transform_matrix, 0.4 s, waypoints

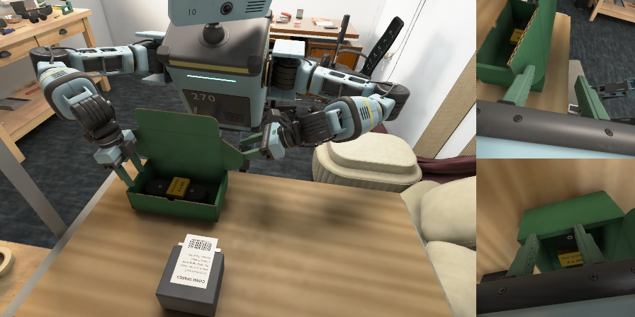R 517 -132 108, -1 27 -96, -100 -2 0, 50. L 403 163 173, 1 -86 -50, -100 -2 1, 57. Base. Camera 954 248 627, -74 -13 -66, -20 98 3
right matrix: 0.019 -1.000 -0.005 0.517 -0.964 -0.019 0.267 -0.132 -0.267 0.000 -0.964 0.108; gripper: 0.050
left matrix: 0.016 -1.000 0.014 0.403 -0.502 -0.020 -0.865 0.163 0.865 0.007 -0.502 0.173; gripper: 0.057
base: 0.000 0.000 0.000

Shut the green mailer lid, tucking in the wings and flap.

right matrix: 0.020 -1.000 -0.006 0.516 -0.965 -0.021 0.261 -0.132 -0.261 0.001 -0.965 0.098
left matrix: 0.015 -1.000 0.017 0.426 -0.501 -0.022 -0.865 0.101 0.865 0.004 -0.502 0.173
